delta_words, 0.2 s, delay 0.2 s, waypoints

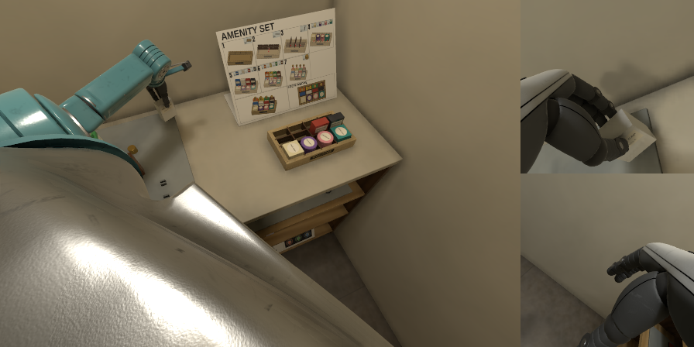R 312 738 -196, 0 100 0, 93 0 36, 96, tips 15 -12 123, 21 106 124, 4 106 125. L -327 514 603, -1 100 0, 71 1 -70, 21, tips 16 -27 124, 24 -64 126, 6 -63 125. Base. Head 40 58. Camera 1469, 0 85 53, 100 0 0

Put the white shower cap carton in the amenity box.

R right 1 tipaway 0t500500500 L right 50 up 15 near 9 tipaway 0 close 15t502483495i498511497m500506497 B500500500 E499500
